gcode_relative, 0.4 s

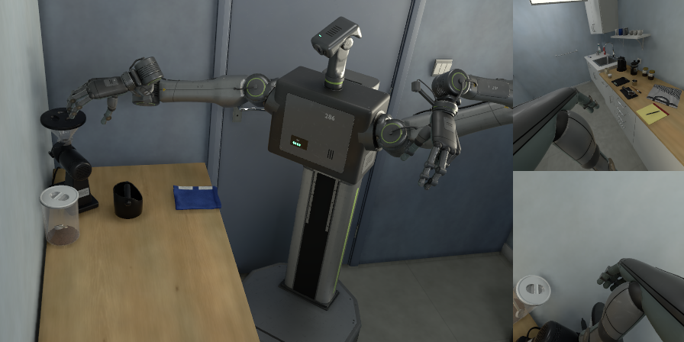R 603 -599 385, 22 -42 -88, 82 -41 41, 94, tips 18 0 148, 25 112 149, 5 112 149, -15 113 145, -33 114 127. L 436 414 524, 29 -28 -92, -75 -65 -4, 114, tips 18 13 147, 28 -124 148, 8 -124 149, -12 -48 79, -26 -46 71. Camera 1806 666 1300, -75 -39 -53, -52 85 10

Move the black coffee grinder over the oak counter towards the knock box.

T1 G91 G1 X19.9 Y11.3 Z-81.8 A-9.6 B12.1 C1.4 S93.8
T2 G91 G1 X-0.2 Y0.4 Z0.0
